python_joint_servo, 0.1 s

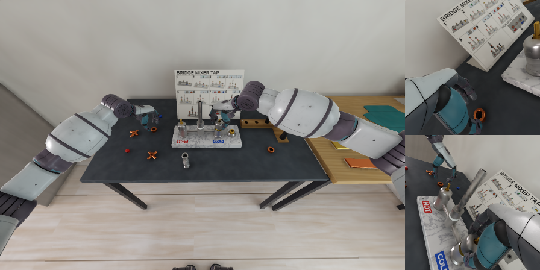R joints 88 48 -73 110 57 -58 24, 715 -88 903, 2 1 -100, 77 63 2, 39, tips 21 27 153, 33 87 155, 9 87 154. L joints 58 49 -35 99 50 -62 10, 773 303 835, 3 -1 -100, -94 35 -3, 46, tips 21 -24 153, 34 -91 155, 9 -91 154. Torso joints 459. Base. Head 0 50. Camera 204 0 1412, 64 0 -77, 0 -100 0
right.servo_j([1.537, 0.831, -1.270, 1.923, 0.997, -1.006, 0.419])
right.gripper.move(0.039)
right.move_thumb(0.021, 0.027, 0.153)
right.move_index(0.033, 0.087, 0.155)
right.move_middle(0.009, 0.087, 0.154)
left.servo_j([1.013, 0.849, -0.610, 1.728, 0.879, -1.076, 0.180])
left.gripper.move(0.046)
left.move_thumb(0.021, -0.024, 0.153)
left.move_index(0.034, -0.091, 0.155)
left.move_middle(0.009, -0.091, 0.154)
torso.move(0.459)
base.move(0.000, 0.000, 0.000)
head.move(0.002, 0.871)

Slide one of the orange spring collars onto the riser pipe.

right.servo_j([1.534, 0.833, -1.278, 1.924, 0.989, -0.996, 0.423])
right.gripper.move(0.024)
right.move_thumb(0.022, 0.040, 0.150)
right.move_index(0.032, 0.080, 0.153)
right.move_middle(0.009, 0.080, 0.152)
